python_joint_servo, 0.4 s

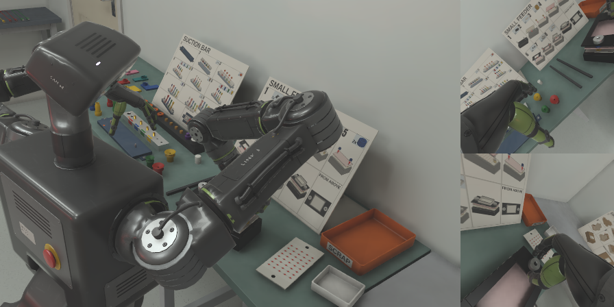R joints 118 12 -113 112 98 -100 159, 396 -85 909, 1 0 -100, 38 -93 0, 34, tips 15 22 124, 24 71 126, 7 71 125, -10 40 66, -22 39 60. L joints 67 92 -50 126 93 -67 11, 384 332 960, 1 0 -100, -91 42 0, 96, tips 15 12 123, 21 -106 124, 4 -106 125, -13 -107 122, -28 -104 102. Torso joints 319. Base. Camera -315 -624 1563, 66 56 -50, 67 -74 5
right.servo_j([2.067, 0.206, -1.978, 1.952, 1.705, -1.742, 2.783])
right.gripper.move(0.034)
right.move_thumb(0.015, 0.022, 0.124)
right.move_index(0.024, 0.071, 0.126)
right.move_middle(0.007, 0.071, 0.125)
right.move_ring(-0.010, 0.040, 0.066)
right.move_little(-0.022, 0.039, 0.060)
left.servo_j([1.172, 1.599, -0.879, 2.196, 1.626, -1.164, 0.198])
left.gripper.move(0.096)
left.move_thumb(0.015, 0.012, 0.123)
left.move_index(0.021, -0.106, 0.124)
left.move_middle(0.004, -0.106, 0.125)
left.move_ring(-0.013, -0.107, 0.122)
left.move_little(-0.028, -0.104, 0.102)
torso.move(0.319)
base.move(0.000, 0.000, 0.000)

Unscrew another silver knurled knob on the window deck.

right.servo_j([2.056, 0.150, -2.013, 1.785, 1.915, -1.788, 3.005])
right.move_index(0.023, 0.071, 0.126)
right.move_middle(0.007, 0.072, 0.125)
left.servo_j([1.172, 1.599, -0.880, 2.198, 1.626, -1.162, 0.199])
